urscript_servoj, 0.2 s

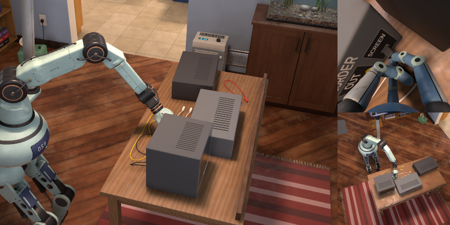R joints -31 55 85 -100 35 -66, 640 252 48, 72 -17 -67, -69 -17 -70, 12, tips 0 28 101, 6 0 143, -9 1 145. Torso joints 276. Base. Camera 995 -1275 1307, -21 78 -58, 96 28 3
servoj([-0.5364, 0.9578, 1.4912, -1.7504, 0.6068, -1.1597])
rq_move(233)
set_thumb([0.000, 0.028, 0.101])
set_index([0.006, 0.000, 0.143])
set_middle([-0.009, 0.001, 0.145])
set_torso([0.276])
set_base([0.000, 0.000, 0.0000])

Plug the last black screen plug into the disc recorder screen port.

servoj([-0.5363, 0.9582, 1.4889, -1.7532, 0.6081, -1.1576])
rq_move(224)
set_thumb([0.000, 0.027, 0.100])
set_index([0.012, 0.004, 0.143])
set_middle([-0.014, 0.004, 0.144])
set_base([0.000, 0.000, 0.0001])
